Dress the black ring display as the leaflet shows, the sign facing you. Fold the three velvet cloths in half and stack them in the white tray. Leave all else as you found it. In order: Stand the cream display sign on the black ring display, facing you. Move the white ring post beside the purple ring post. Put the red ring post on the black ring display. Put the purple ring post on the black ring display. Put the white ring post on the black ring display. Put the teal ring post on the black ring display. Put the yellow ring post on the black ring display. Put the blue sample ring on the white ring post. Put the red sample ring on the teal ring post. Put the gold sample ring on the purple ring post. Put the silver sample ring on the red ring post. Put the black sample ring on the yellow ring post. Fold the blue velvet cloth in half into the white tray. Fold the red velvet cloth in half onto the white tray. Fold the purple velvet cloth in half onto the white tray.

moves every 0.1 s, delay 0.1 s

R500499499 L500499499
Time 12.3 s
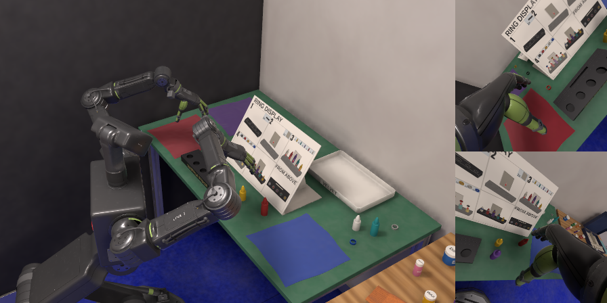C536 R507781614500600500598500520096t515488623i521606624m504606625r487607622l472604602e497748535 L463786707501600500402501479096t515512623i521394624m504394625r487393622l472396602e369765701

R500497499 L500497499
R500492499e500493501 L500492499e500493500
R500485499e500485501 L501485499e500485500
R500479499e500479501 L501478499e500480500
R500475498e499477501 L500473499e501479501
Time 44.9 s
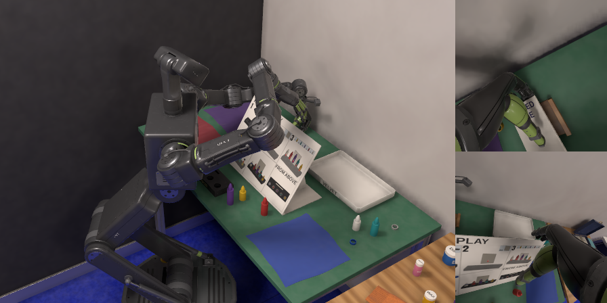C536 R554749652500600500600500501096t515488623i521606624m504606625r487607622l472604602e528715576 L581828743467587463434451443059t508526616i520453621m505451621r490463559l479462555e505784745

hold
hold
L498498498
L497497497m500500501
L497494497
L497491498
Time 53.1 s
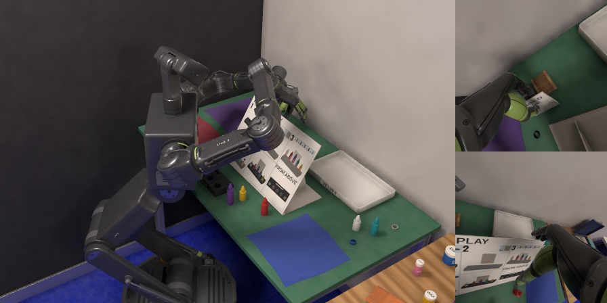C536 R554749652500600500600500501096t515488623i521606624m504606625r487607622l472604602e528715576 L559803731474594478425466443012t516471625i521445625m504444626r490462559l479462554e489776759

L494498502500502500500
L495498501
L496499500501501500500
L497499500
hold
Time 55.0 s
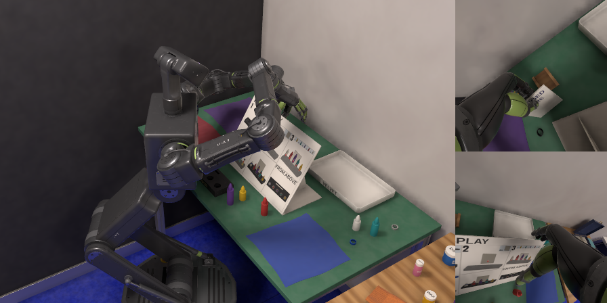C536 R554749652500600500600500501096t515488623i521606624m504606625r487607622l472604602e528715576 L557803733473594480424466445000t518460624i521444625m503447624r490462559l479462554e486775761

hold
hold
L499496499
L499494499
L499492499
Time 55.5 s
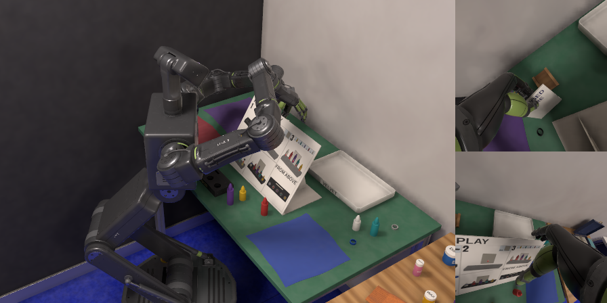C536 R554749652500600500600500501096t515488623i521606624m504606625r487607622l472604602e528715576 L557802733473594479424466445000t518461624i521444625m503448624r490462559l479462554e486775760

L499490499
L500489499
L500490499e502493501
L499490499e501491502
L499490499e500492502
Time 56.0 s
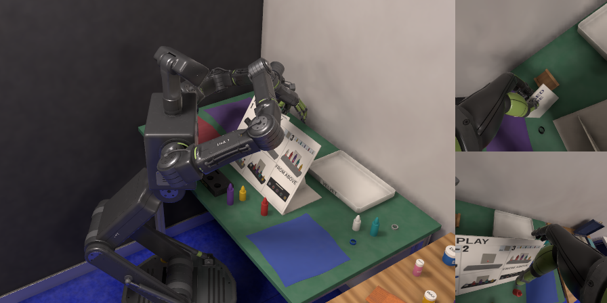C536 R554749652500600500600500501096t515488623i521606624m504606625r487607622l472604602e528715576 L557798733473594480424466445000t518461624i521444625m503449623r490462559l479462554e487773760

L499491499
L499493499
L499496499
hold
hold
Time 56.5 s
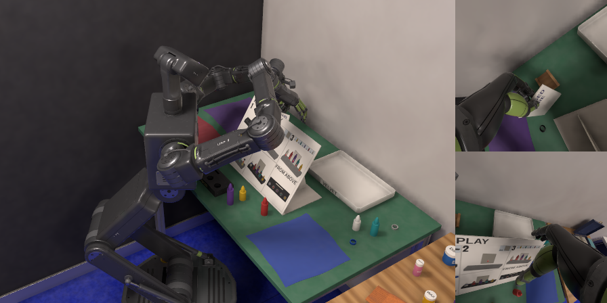C536 R554749652500600500600500501096t515488623i521606624m504606625r487607622l472604602e528715576 L557795733473594480424466445000t519461624i521444625m503450623r490462559l479462554e488771761

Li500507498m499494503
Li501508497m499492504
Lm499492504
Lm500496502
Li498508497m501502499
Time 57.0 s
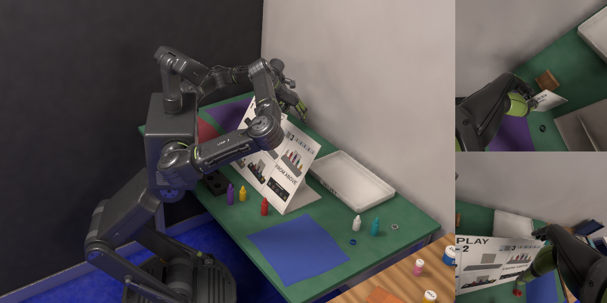C536 R554749652500600500600500501096t515488623i521606624m504606625r487607622l472604602e528715576 L557795733473594480424466445002t517460624i523445625m502440627r490462559l479462554e488771761

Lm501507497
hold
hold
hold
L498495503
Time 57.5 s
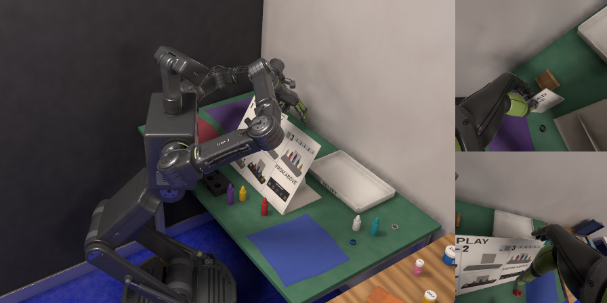C536 R554749652500600500600500501096t515488623i521606624m504606625r487607622l472604602e528715575 L557795733473594480424466445001t517460624i521444625m503443626r490462559l479462554e488771761

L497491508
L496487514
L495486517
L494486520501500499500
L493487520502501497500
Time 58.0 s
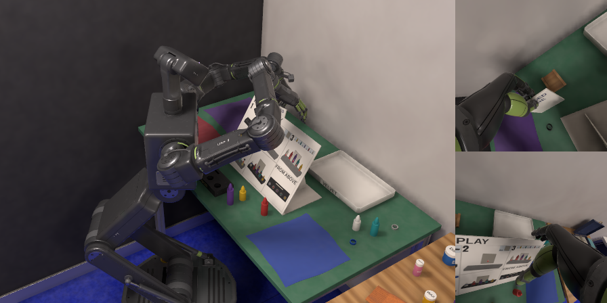C536 R554749652500600500600500501096t515488623i521606624m504606625r487607622l472604602e528715575 L555791739473594480424466445001t517460624i521444625m503443626r490462559l479462554e485768762

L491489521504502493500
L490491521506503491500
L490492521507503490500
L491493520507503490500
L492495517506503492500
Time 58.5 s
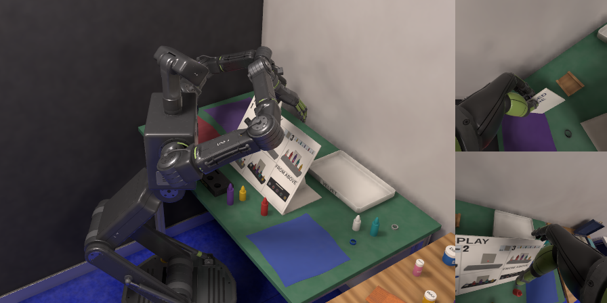C536 R553749652500600500600500502096t515488623i521606624m504606625r487607622l472604602e528715575 L551787752486598490418483446001t517460624i521444625m503444626r490462559l479462554e472762767

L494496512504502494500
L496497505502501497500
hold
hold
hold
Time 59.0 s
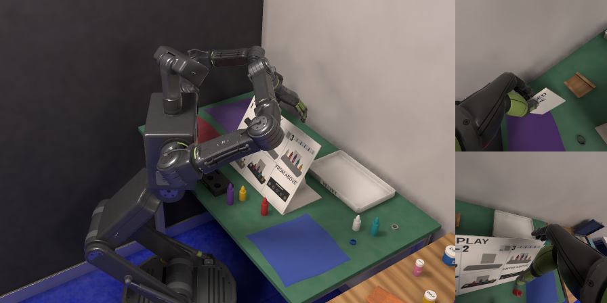C536 R554749652500600500600500501096t515488623i521606624m504606625r487607622l472604602e528715575 L550786756493600495415491447001t517460624i521444625m503444626r490462559l479462554e462754769

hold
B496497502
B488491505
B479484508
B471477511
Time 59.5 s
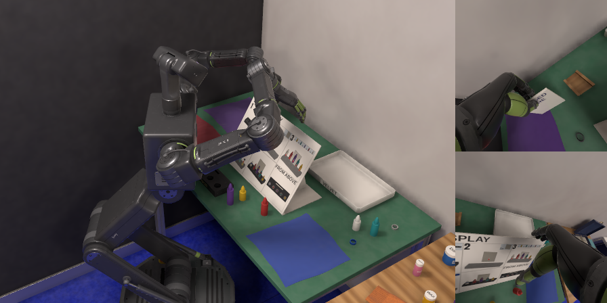C536 R551750651499600499600501502096t515488623i521606624m504606625r487607622l472604602e527715574 L547786755492600495416491446001t517460624i521444625m503444626r490462559l479462554e459754768

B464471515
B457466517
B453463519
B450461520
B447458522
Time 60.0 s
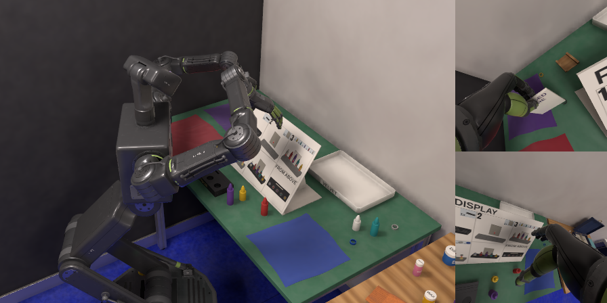C536 R528749639500600500600500508096t515488623i521606624m504606625r487607622l472604602e510715562 L517785742493600495419491441001t517460624i521444625m503444626r490462559l479462554e432754752

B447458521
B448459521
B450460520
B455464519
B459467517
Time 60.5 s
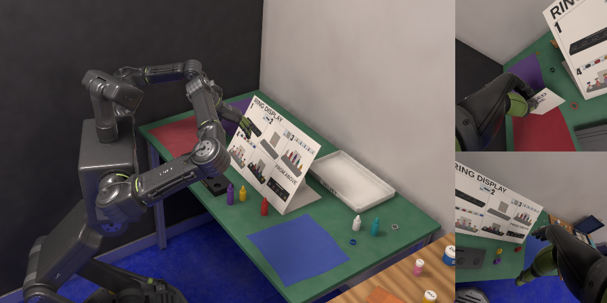C536 R500749622500600500599500516096t515488623i521606624m504606625r487607622l472604602e489715544 L481785724494600494424491435001t517460624i521444625m503444626r490462559l479462554e396754727

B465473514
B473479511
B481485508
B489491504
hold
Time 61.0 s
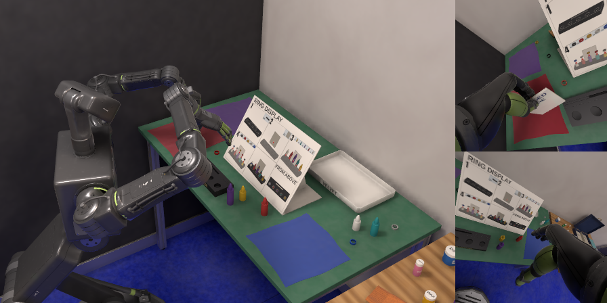C536 R486749611500600500598500520096t515488623i521606624m504606625r487607622l472604602e476715533 L462785713494600494427492432001t517460624i521444625m503444626r490462559l479462554e375754710

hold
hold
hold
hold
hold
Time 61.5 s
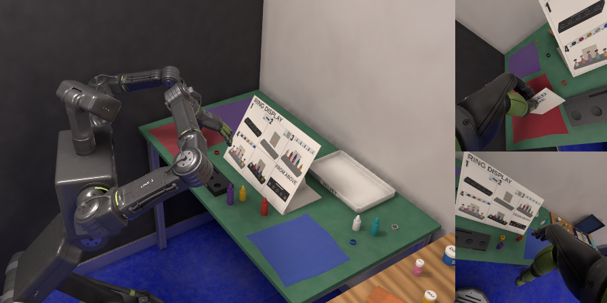C536 R486750612500600500598500520096t515488623i521606624m504606625r487607622l472604602e476715532 L463786714494600494427491432001t517460624i521444625m503444626r490462559l479462554e374754709

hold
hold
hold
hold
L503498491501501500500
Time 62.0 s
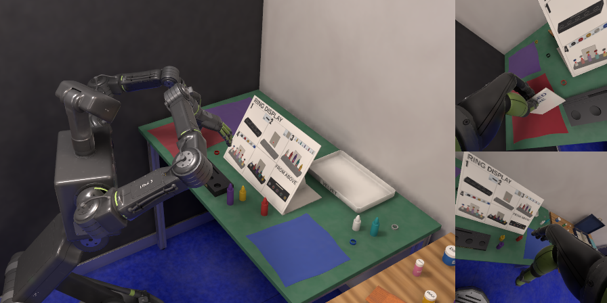C536 R486749612500600500598500520096t515488623i521606624m504606625r487607622l472604602e476715532 L463786713494600494427491432001t517460624i521444625m503444626r490462559l479462554e374754709

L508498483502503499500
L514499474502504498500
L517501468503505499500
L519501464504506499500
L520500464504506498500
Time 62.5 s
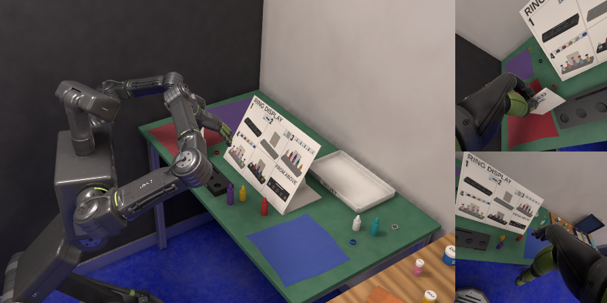C536 R486749611500600500598500520096t515488623i521606624m504606625r487607622l472604602e476715531 L469786702495600498423495437001t517460624i521444625m503444626r490462559l479462554e382761709

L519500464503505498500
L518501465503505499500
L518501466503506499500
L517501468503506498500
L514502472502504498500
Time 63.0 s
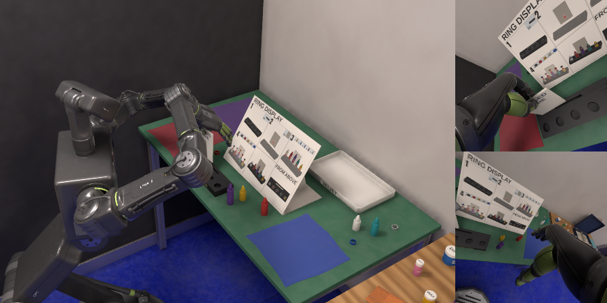C536 R486749611500600500598500520096t515488623i521606624m504606625r487607622l472604602e476715532 L480787684498600504416501445001t517460624i521444625m503444626r490462559l479462554e400771706

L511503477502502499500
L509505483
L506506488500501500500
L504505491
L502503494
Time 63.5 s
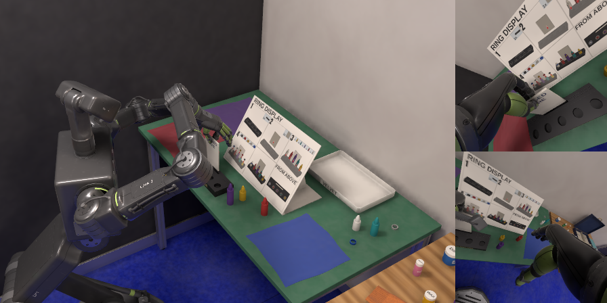C536 R486749611500600500598500520096t515488623i521606624m504606625r487607622l472604602e476715532 L485791675499600506415503448001t517460624i521444625m503444626r490462559l479462554e410775702

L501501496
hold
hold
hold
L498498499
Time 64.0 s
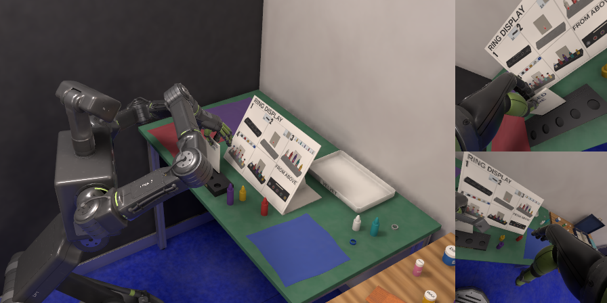C536 R486749611500600500598500520096t515488623i521606624m504606625r487607622l472604602e476715532 L486791674499600506415503448001t517460624i521444625m503444626r490462559l479462554e411776701

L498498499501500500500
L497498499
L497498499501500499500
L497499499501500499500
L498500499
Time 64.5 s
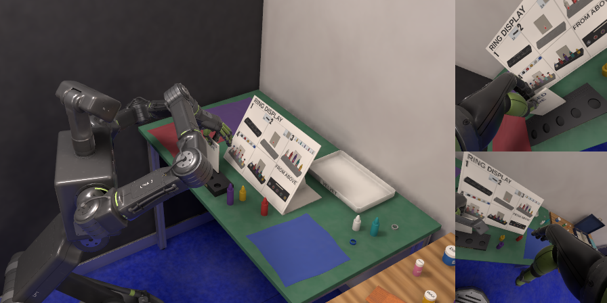C536 R486749611500600500598500520096t515488623i521606624m504606625r487607622l472604602e476715532 L485791674500600508415504448001t517460624i521444625m503444626r490462559l479462554e410776702

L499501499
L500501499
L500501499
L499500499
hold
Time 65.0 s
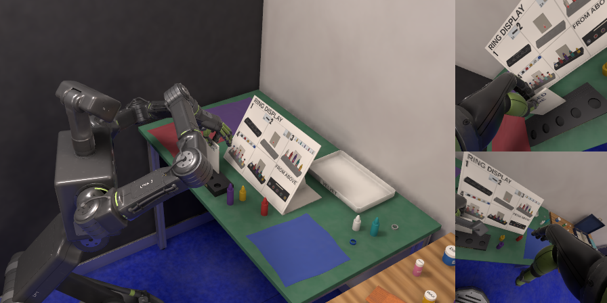C536 R486749611500600500598500520096t515488623i521606624m504606625r487607622l472604602e476715532 L485793674500600508415504448001t517460624i521444625m503444626r490462559l479462554e410777702

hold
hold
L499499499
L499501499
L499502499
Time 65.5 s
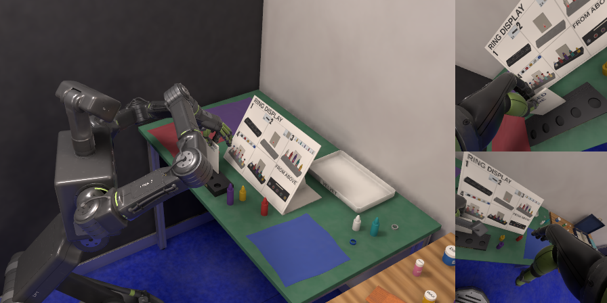C536 R486749611500600500598500520096t515488623i521606624m504606625r487607622l472604602e476715532 L485793674500600508415504448001t517460624i521444625m503444626r490462559l479462554e410777702

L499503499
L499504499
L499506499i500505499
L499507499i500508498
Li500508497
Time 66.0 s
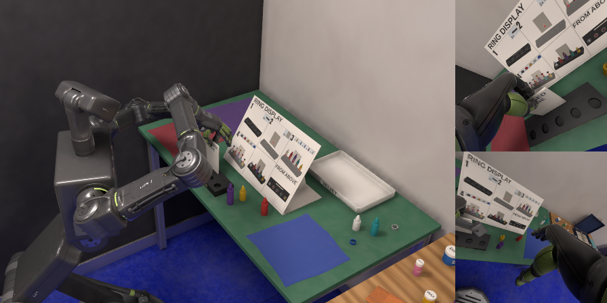C536 R486749611500600500598500520096t515488623i521606624m504606625r487607622l472604602e476715532 L485794674501600508415505448000t517459624i521444626m503444626r490462559l479462554e409777702

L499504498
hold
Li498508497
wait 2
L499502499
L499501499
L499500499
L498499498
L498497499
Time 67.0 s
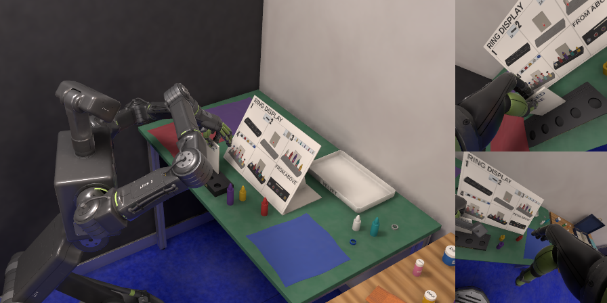C536 R486749611500600500598500520096t515488623i521606624m504606625r487607622l472604602e476715532 L485794674501600508415505448000t517459624i520444625m503444626r490462559l479462554e409777702

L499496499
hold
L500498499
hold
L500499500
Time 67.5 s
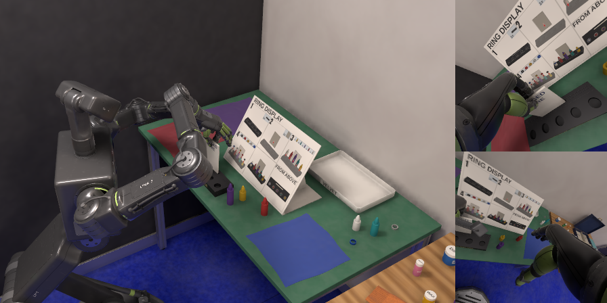C536 R486749612500600500598500520096t515488623i521606624m504606625r487607622l472604602e476715532 L485794674500600508415504448000t517459624i520444626m503444626r490462559l479462554e409777702

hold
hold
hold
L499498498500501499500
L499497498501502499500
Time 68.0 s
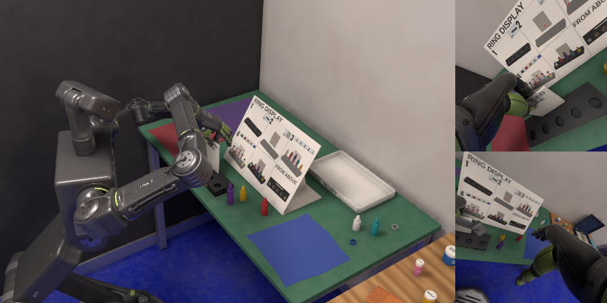C536 R486749611500600500598500520096t515488623i521606624m504606625r487607622l472604602e476715532 L485794675500600508415504448000t517459624i520444626m503444626r490462559l479462554e409777702

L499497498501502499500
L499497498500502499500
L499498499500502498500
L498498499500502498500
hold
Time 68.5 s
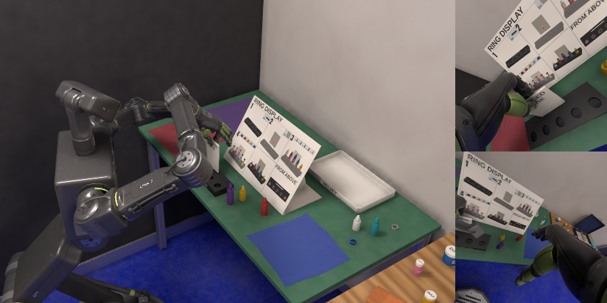C536 R486749611500600500598500520096t515488623i521606624m504606625r487607622l472604602e476715532 L485793674503600508413506451000t517459624i520444626m503444626r490462559l479462554e407777702

hold
hold
L500499499
hold
L500500499
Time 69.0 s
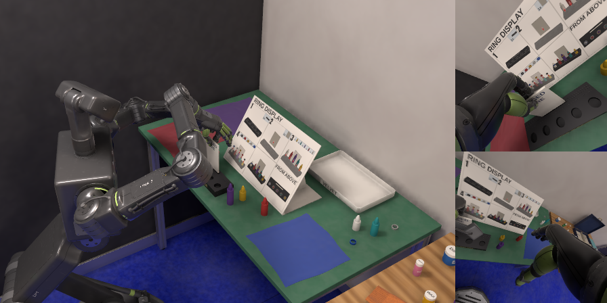C536 R486749611500600500598500520096t515488623i521606624m504606625r487607622l472604602e476715532 L485793674504600508413507452000t517459624i520444626m503444626r490462559l479462554e407777703

L500501499
L500501499
L500502499
L499502499
L499501499
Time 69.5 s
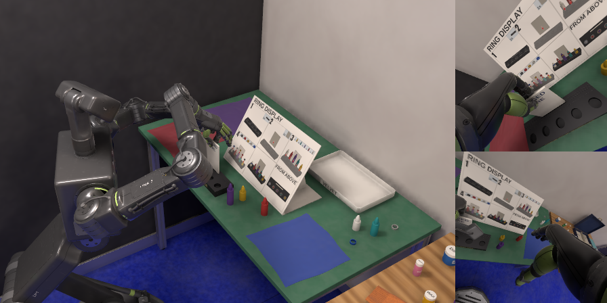C536 R486749611500600500598500520096t515488623i521606624m504606625r487607622l472604602e476715532 L485794675504600508413507452000t517459624i520444626m503444626r490462559l479462554e406777703

hold
hold
hold
L499500499
L499501499
L499502499e498497501
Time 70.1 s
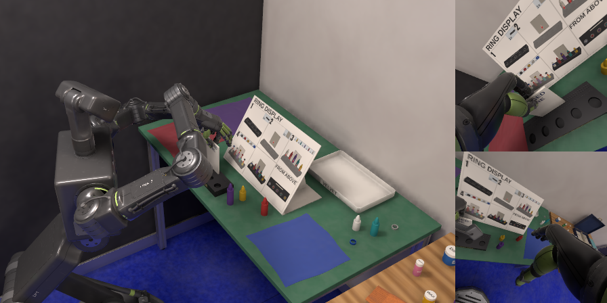C536 R486749611500600500598500520096t515488623i521606624m504606625r487607622l472604602e476715532 L485795675504600508413507452000t517459624i520444626m503444626r490462559l479462554e406777703

L499502499
L499501499
L499501498
L499500498
hold
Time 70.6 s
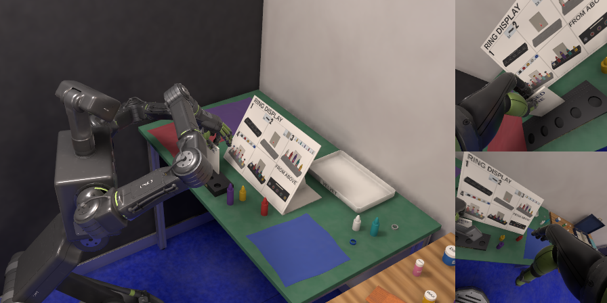C536 R486749611500600500598500520096t515488623i521606624m504606625r487607622l472604602e476715532 L485797675504600508413507452000t517459624i520444626m503444626r490462559l479462554e405777703

hold
hold
L500499499
L500500499
L499501499
L499501499
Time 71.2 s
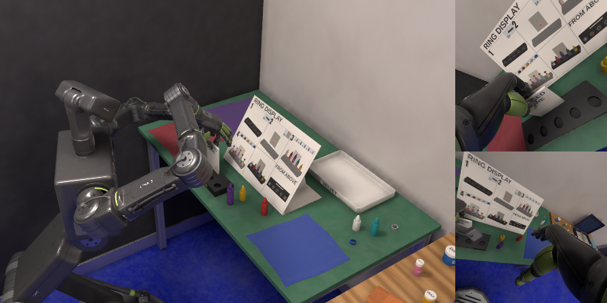C536 R486749611500600500598500520096t515488623i521606624m504606625r487607622l472604602e476715532 L485798675504600508413507452000t517459624i520444626m503444626r490462559l479462554e405777703

hold
hold
L499500499
L499499499
hold
L499499498
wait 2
L499499499t499506500i500496500m500496500
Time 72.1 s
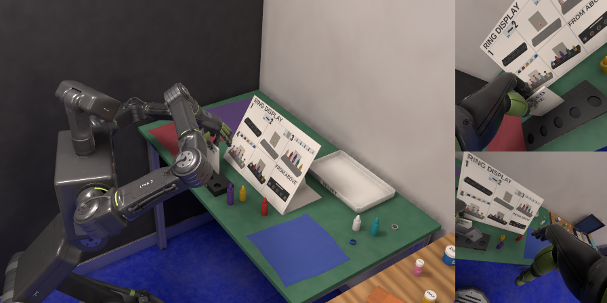C536 R486749612500600500598500520096t515488623i521606624m504606625r487607622l472604602e476715532 L485798674504600508413507452000t517459624i520444626m503444626r490462559l479462554e405777703

Lt500508500i499496500
Lt501507500i498496500m501496500
Lt499510500i499496500m500496499
Lt497512501i501496500m500496500
Lt497511500i502496500m500496499
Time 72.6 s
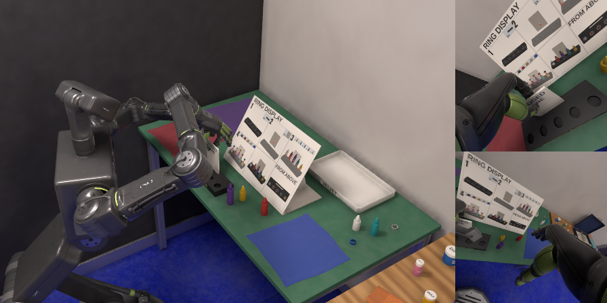C536 R486749611500600500598500520096t515488623i521606624m504606625r487607622l472604602e476715532 L485798674504600508413507452017t517470624i519439625m503439625r490462559l479462554e405777703

Lt498506500i501496500m501495500
Li501496500m501495500
Li501496499m500494500
Li501495500m500494500
Li500495500
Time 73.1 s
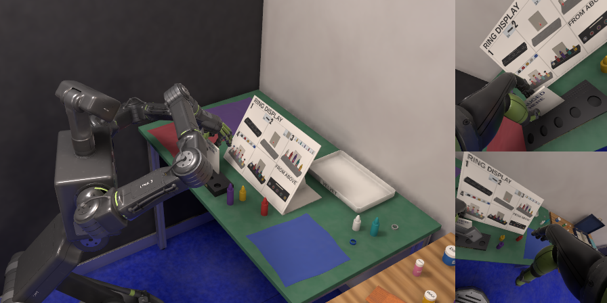C536 R486749611500600500598500520096t515488623i521606624m504606625r487607622l472604602e476715532 L485798675504600508413507452032t514478624i521432625m504430625r490462559l479462554e405777703

hold
Li500498500
L500495499
L500490499
L500485499
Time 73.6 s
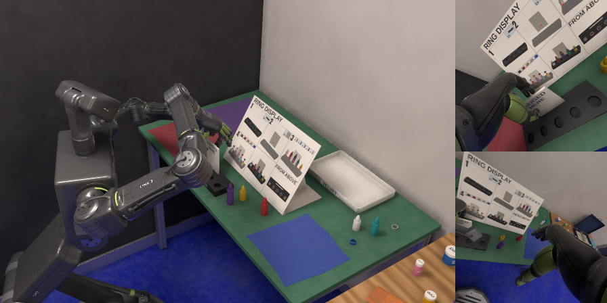C536 R486749611500600500598500520096t515488623i521606624m504606625r487607622l472604602e476715532 L485797675504600508413507452036t514478624i521428625m504427625r490462559l479462554e405777703

L499482499
L499480499
L500480499
L500484499
L499489498
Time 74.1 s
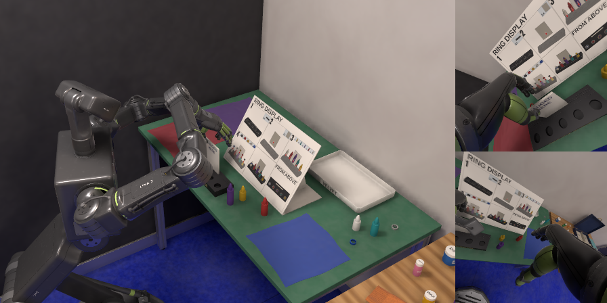C536 R486749611500600500598500520096t515488623i521606624m504606625r487607622l472604602e476715532 L485788675504600508413507452036t514478624i521428625m504427625r490462559l479462554e408774703

L499493498
hold
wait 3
Ri501500500r500492501l500499501
Ri502500500m501500500r500462496l502480507 L499499499
Rm502500500r502438471l505448498
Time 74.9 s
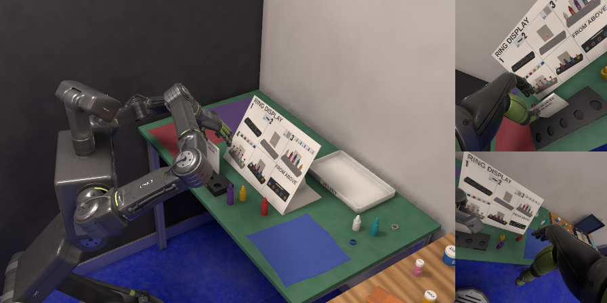C536 R486749611500600500598500520096t515488623i521606624m504606625r488605622l472604602e476715532 L485786675504600508413507452036t514478624i521428625m504427625r490462559l479462554e410774703

Ri502500500m502500500r502448450l507438471
Rr503476452l505460452
Rr501496474
hold
Rr500500498l501500498
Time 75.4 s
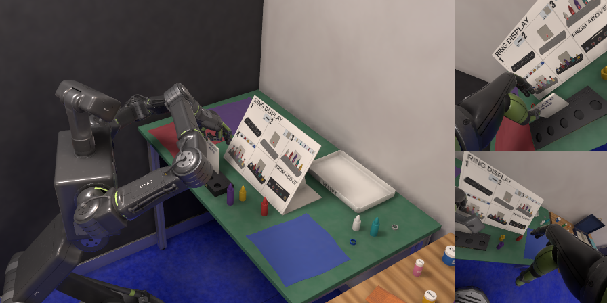C536 R486749611500600500598500520096t515488623i524605624m506606625r490540569l479538564e476715532 L485786675504600508413507452036t514478624i521428625m504427625r490462559l479462554e410774703

R502500494t500511501i500485501m500488500r500500499l500501498 L500497499499502500500
R507502485500502500500t500512501l500501498e498495485 L500495500498504501500
R513505474500503500500t500514501i500488500m500488500e498495474 L499492501497507502500
R518506463500504500500t500512500i500489500m500488500e502502466 L499488502496511502500
R523508457500505500500t500512500i500495500m500488500 L500488503496514502500
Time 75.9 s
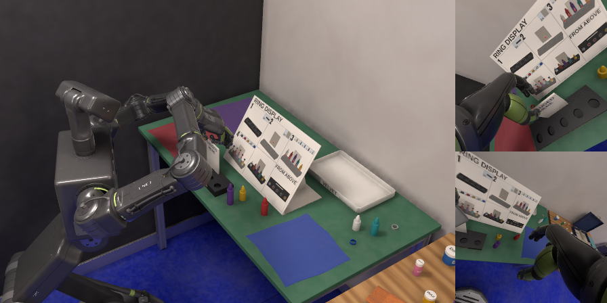C536 R489751606500600500598500518077t515500624i524590625m506594625r490540566l478539560e475714526 L485784675502600505410504457036t514478624i521428625m504427625r490462559l479462554e409773703

R524509456500505500500t500505500i500495500m500495500 L500491503497514502500
R524509456500505500500t500504500i500498500m500496500 L499494503498515501500
R524509456500505500500t500506500i500496500m500497500r500500499l501500499 L499496503499515500500
R524509456500505500500t500502500i500499500m500498500r500500499 L499497503499515500500
R523509456500505500500t500507499i499495499m500496499 L499498502500515500500
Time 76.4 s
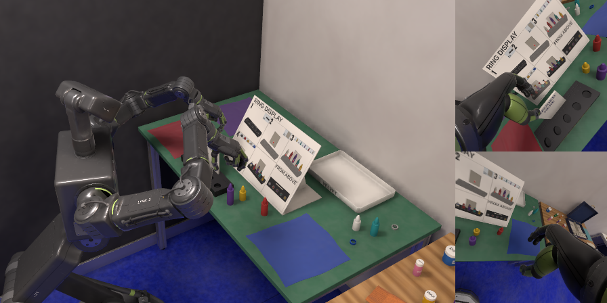C536 R502756583500600500600500509055t515512624i524582626m506583625r490540566l479539560e476720504 L485780677500600500402500483036t514478624i521428625m504427625r490462559l479462554e404771705

R523509456500506499500t500498500i500501500m501500500r500500501 L500499502500515500500
R522509456500506499500m500501500l500500501 L500499502500515500500
R519509455500505500500 L500498502500515500500
R514508454500505500500 L499498502500515500500
R508508452500505500500e482511466 L499498502499515500500
